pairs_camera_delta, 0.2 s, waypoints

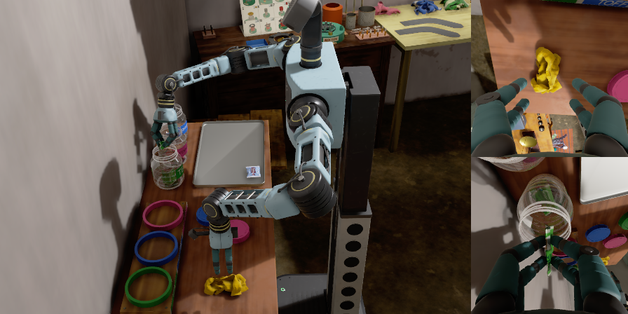R -266 -52 1946, -6 98 18, 96 11 -27, 2, tips 19 -10 130, 19 8 130, -19 9 130, -19 -11 130. L -36 306 1554, 6 81 58, -4 -58 81, 66, tips 19 41 131, 19 -41 131, -19 -41 131, -19 41 131. Base. Camera 1272, -6 -81 -59

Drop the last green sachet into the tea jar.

R: position x=-5 y=+17 z=+11 rotation rx=+0.1 ry=-0.1 rz=+0.6 grip=-2 thumb thumb_x=+0 thumb_y=+7 thumb_z=-3 index index_x=+0 index_y=-10 index_z=-4 middle middle_x=+0 middle_y=-10 middle_z=-4 ring ring_x=+0 ring_y=+10 ring_z=-4 | L: position x=+0 y=+0 z=+0 grip=+1 thumb thumb_x=+0 thumb_y=+0 thumb_z=+0 index index_x=+0 index_y=+0 index_z=+0 middle middle_x=+0 middle_y=-1 middle_z=+0 ring ring_x=+0 ring_y=+0 ring_z=+0 | base forward=+0 left=+0 turn_left=+0.0
